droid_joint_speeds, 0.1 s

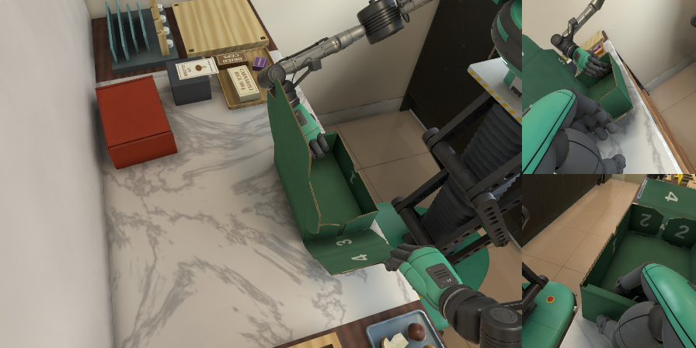R joints 48 21 -42 55 86 -98 -61, 444 -125 32, -48 0 -88, 0 100 0, 4, tips 18 42 121, 20 61 124, 4 60 124, -12 61 120, -27 60 108. L joints 34 58 -36 79 118 -82 -87, 440 279 102, -2 -29 -96, -1 96 -29, 26, tips 15 -27 124, 21 -67 126, 4 -67 125, -12 -68 122, -27 -70 109. Torso joints 357. Base. Camera 795 482 779, -18 -59 -79, -96 29 0

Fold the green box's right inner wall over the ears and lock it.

[0.00, 0.00, 0.00, 0.00, 0.00, 0.00, 0.00, 1.00, 0.000, 0.000, 0.000, 0.000, 0.000, 0.000, 0.000, 0.000, 0.000, 0.000, 0.000, 0.000, 0.000, 0.000, 0.000, 0.00, 0.00, 0.00, 0.00, 0.00, 0.00, 0.00, 0.73, 0.000, 0.000, 0.000, 0.000, 0.000, 0.000, 0.000, 0.000, 0.000, 0.000, 0.000, 0.000, 0.000, 0.000, 0.000, 0.000, 0.000, 0.000, 0.00]
